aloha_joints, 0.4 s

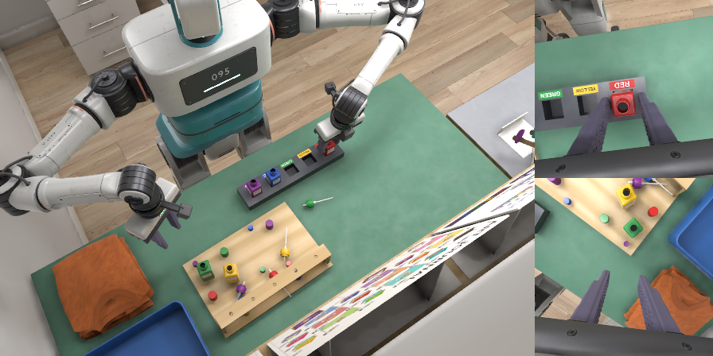R joints 95 64 -75 119 -78 106 25, 376 -284 196, 0 0 -100, 52 -85 0, 45. L joints 98 61 -105 127 -81 85 -114, 304 237 66, -21 -1 -98, -3 100 0, 45. Torso joints 387. Base. Camera 836 -251 1178, -42 22 -88, 51 86 -3
[1.702, 1.057, -1.840, 2.213, -1.418, 1.489, -1.989, 0.35, 1.652, 1.125, -1.305, 2.074, -1.368, 1.848, 0.436, 0.35, 0.387, 0.000, 0.000, 0.000]

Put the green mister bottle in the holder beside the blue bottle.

[1.763, 1.061, -1.810, 2.216, -1.345, 1.536, -1.980, 0.35, 1.602, 1.034, -1.357, 1.984, -1.456, 1.788, 0.706, 0.37, 0.386, 0.000, 0.000, 0.000]
